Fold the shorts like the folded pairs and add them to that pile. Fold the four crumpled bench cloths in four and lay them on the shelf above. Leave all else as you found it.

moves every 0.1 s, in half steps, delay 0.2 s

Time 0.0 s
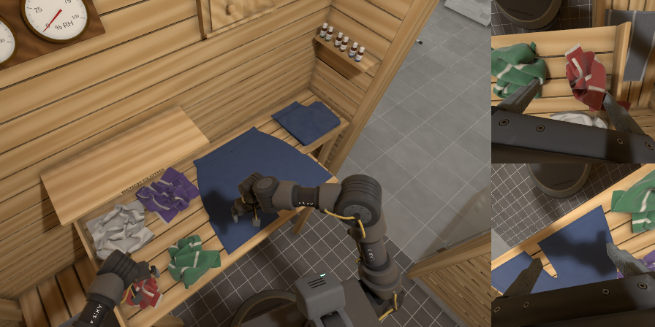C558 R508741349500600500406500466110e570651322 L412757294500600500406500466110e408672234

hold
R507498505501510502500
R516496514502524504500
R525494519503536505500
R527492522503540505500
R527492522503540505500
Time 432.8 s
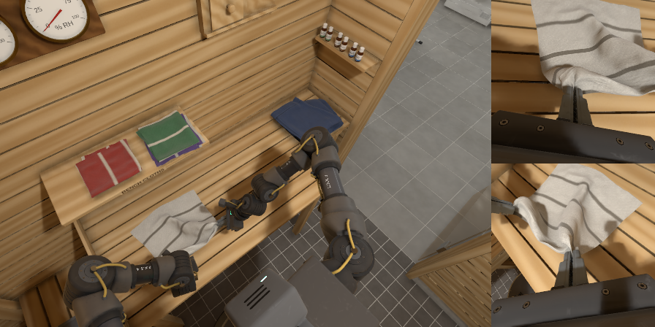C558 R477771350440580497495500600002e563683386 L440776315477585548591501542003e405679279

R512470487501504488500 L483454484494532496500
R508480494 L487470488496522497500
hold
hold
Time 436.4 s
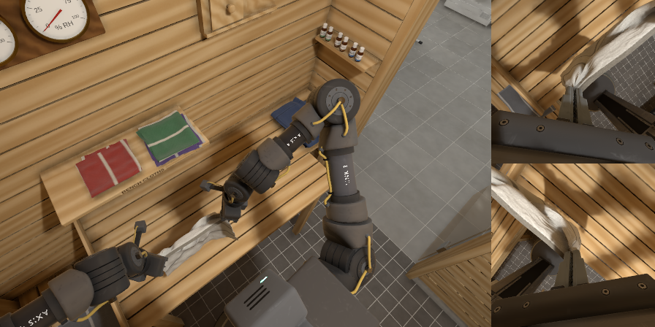C558 R484707335473596499501501600003e550614366 L439707300509596525597498474003e394619238

hold
hold
hold
hold
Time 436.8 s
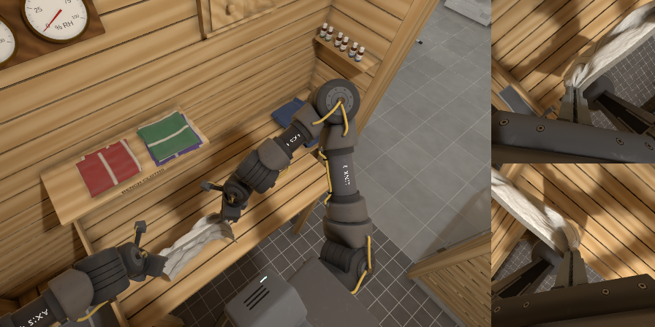C558 R484707335473596499501501600003e550614366 L439707300509596525597498474003e394619238

hold
hold
hold
hold
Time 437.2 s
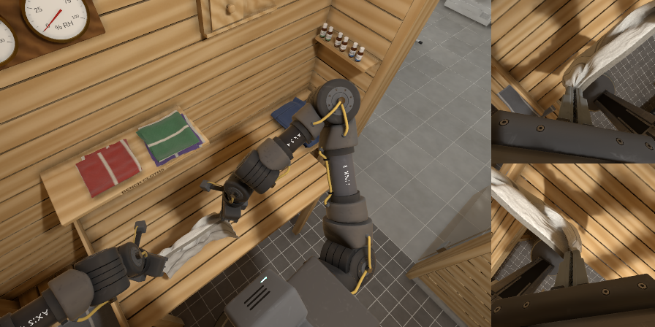C558 R484707335473596499501501600003e550614366 L439707300509596525597498474003e394619238

hold
hold
hold
hold
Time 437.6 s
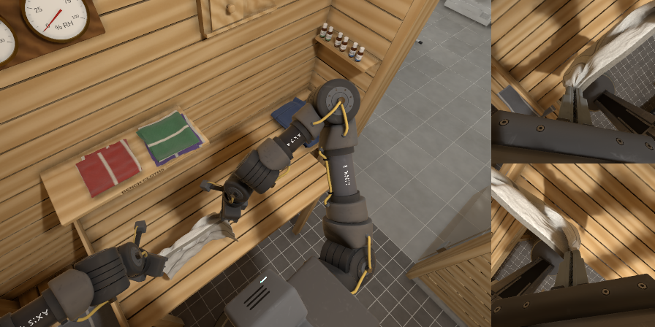C558 R484707335473596499501501600003e550614366 L439707300509596525597498474003e394619238

R510516502 L493520490
R507532496 L497534490
R506544495e464512500 L499546494
R503544496 L498546496
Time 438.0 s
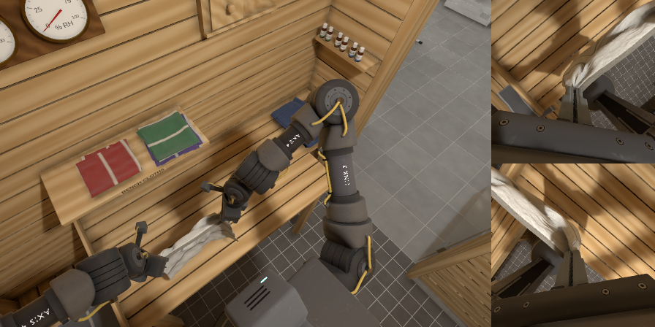C558 R484709334474596499501501600003e550615366 L439709300509596525597498474003e394619239

R500542500501500497500 L496546500497500504500e500518527
R498540505500500500500 L492540502502500504500
R496536513501500502500 L487536509
R490534521502500504500 L482534513503498501500
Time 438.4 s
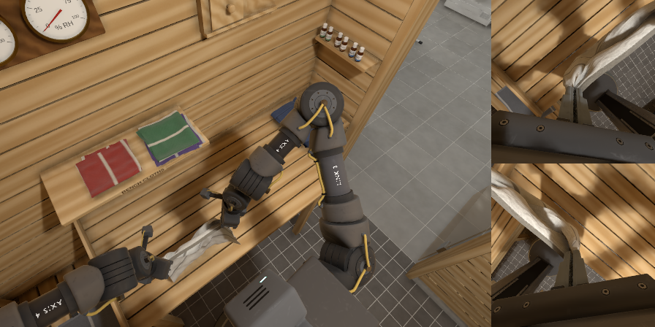C558 R484717334475597500501500600002e543618367 L440717300508597525597499474003e394623244

R482532527501500506500 L476534523504498500500
R479532533501500506500 L468534530507496501500
R474528538500500509500 L463530534507496501500
R472526543500502509500 L463526539509496500500
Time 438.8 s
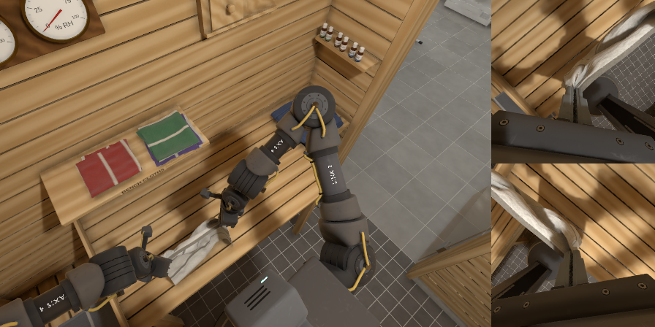C558 R481723337471596500502500600002e541624371 L437723304509596528597499474003e391629246

R471524546501502511500e512532519 L462526541509498500500
R470522547503502510500e509532518 L461526542509498500500
R467522546503500510500e509534518 L458526541509496500500
R465524547500500509500e509538518 L458526541509496500500
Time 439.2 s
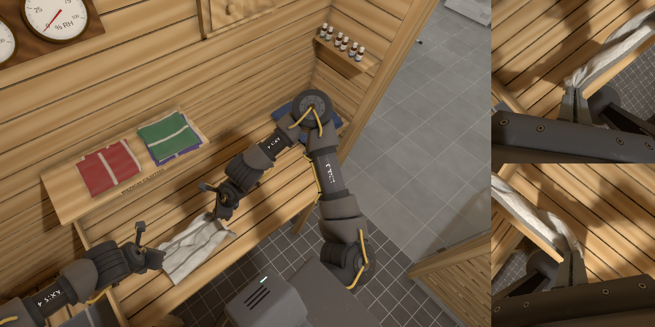C558 R475728346465594501503501600002e543632376 L431728312509593534597499475003e387636246

R466526548500502509500 L459526543509496500500
R467526550500502509500 L460526545509496500500
R467526550503502510500 L460528545509496500500
R468528547501502511500 L461532542509496500500e492536506
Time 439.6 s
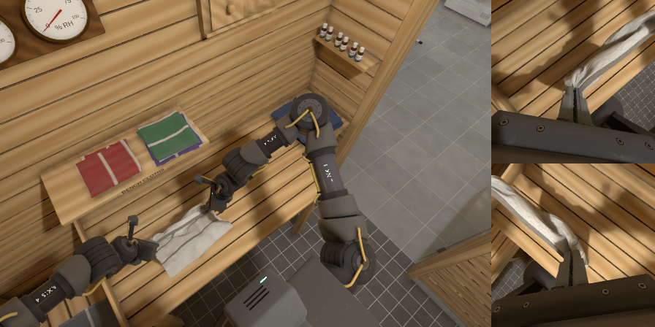C558 R468733354459591501504501600002e545639379 L424733321510591541597499477003e385643246

R469534545502502513500 L462538539511496499500e491540504
R471540541502502513500 L464544536511496499500e490544503
R474546538502504513500 L467548532511496499500e490550503
R477550534501504511500 L471552530509496500500e494548505
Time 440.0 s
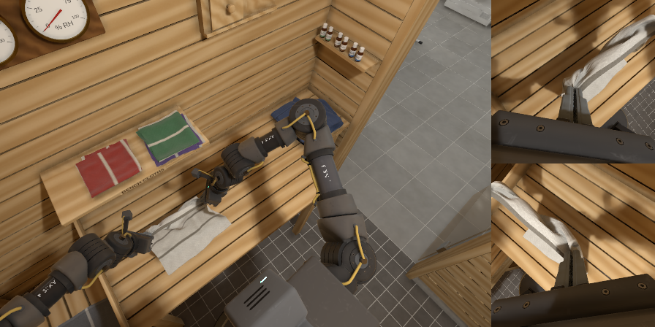C558 R462739363452588502505500600002e546647382 L417738329511587547598500478003e383650247

R480552532501504511500 L473554527509494500500
R481554530503504510500 L476556523509494500500
R484556526503504510500 L479558520511496499500
R487558522501502511500 L480560519509496500500
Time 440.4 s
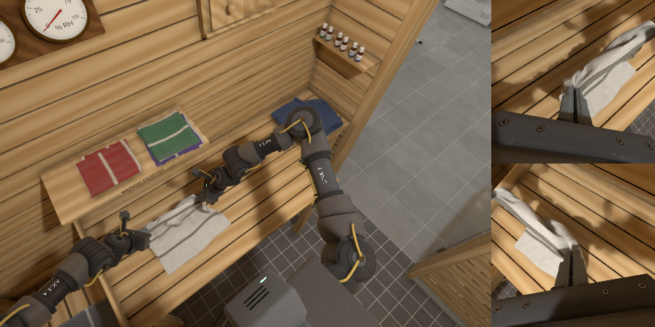C558 R457748369446584504507501600002e546657384 L412748335511584554598500480003e381660248

R489558519501502511500e503556505 L483562515508496498500
R491556518503502510500e500550504 L486560512508496498500
R495538512501502506500e499532503 L491542504504496500500
hold
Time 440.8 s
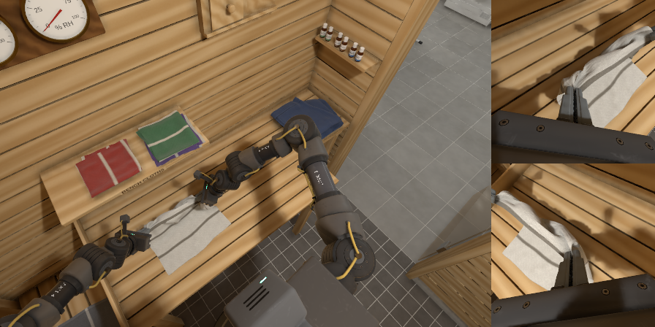C558 R454759373440580505509500600002e546668385 L409759339511580559598499482003e381671248

hold
hold
hold
R502502504
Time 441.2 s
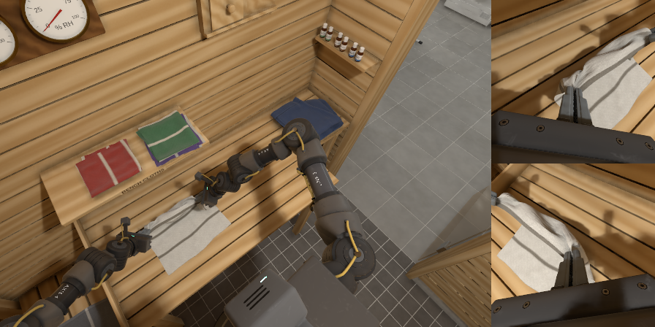C558 R453762374439579505510501600002e546672385 L409762340511578561599500483003e380675248

hold
hold
hold
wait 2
R511512495502498499500 L512516487498496501500
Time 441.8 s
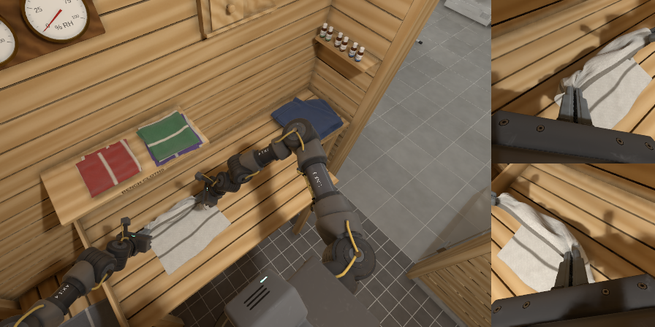C558 R453762374439579505510501600002e546672385 L409762340511578561599500483003e380675248

R519526488502496499500 L523528475498492501500
R526534485501496497500 L532536466496490500500
R528534484501494497500e520528504 L532536466496490500500
R529534483e529538504 L533538468496490502500
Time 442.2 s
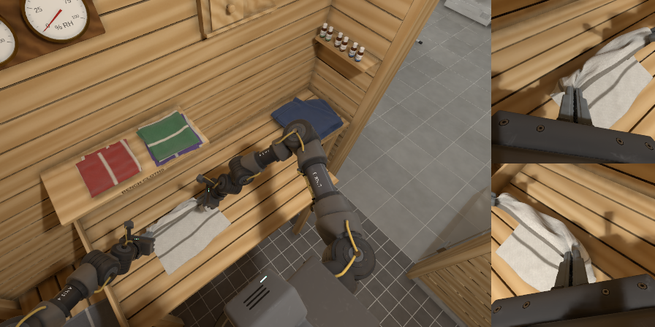C558 R455765372439579505508500600002e547673385 L411765337509579561599500486003e380677247

R529536481499496498500e525542501 L531540469498490501500
R529534481e521528501 L530536471
R529532483501500497500e513520500 L529536472496496500500
R530532480 L527534473
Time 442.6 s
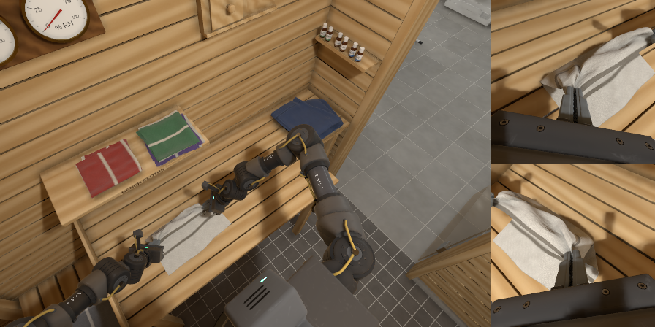C558 R460772368440580503505501600002e551680386 L418772332506579561600500491003e381682247

R532532479 L529536474
R532532479 L528534475498498501500
R532532479501502497500 L528534475
R531532478 L525534474496496502500
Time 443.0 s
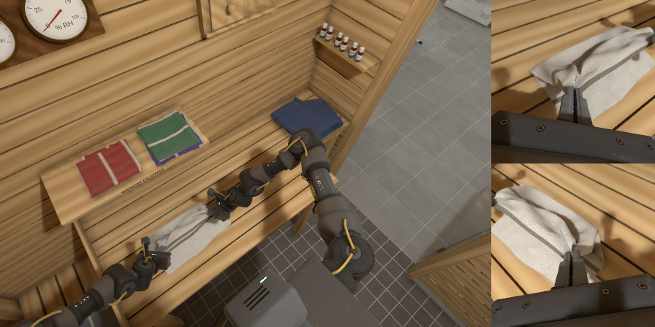C558 R466778364440580503505500600002e553684386 L424778327505580560600499492003e381686247

R529530477 L524534472e508522507
R526528480e521532496 L521530476e507520505
R522526482e526538494 L518528478e504520500
R521524483 L518526478
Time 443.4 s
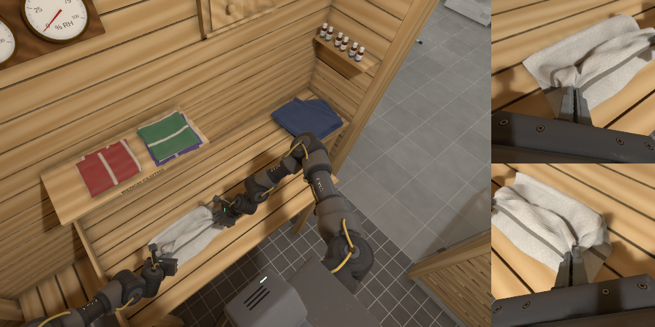C558 R471784359441581503506500600002e556689385 L429783323504581559600500493003e383691247

R521522483 L516524479
R519522484 L515524477
R517522485 L515524477
R513514489 L510518484
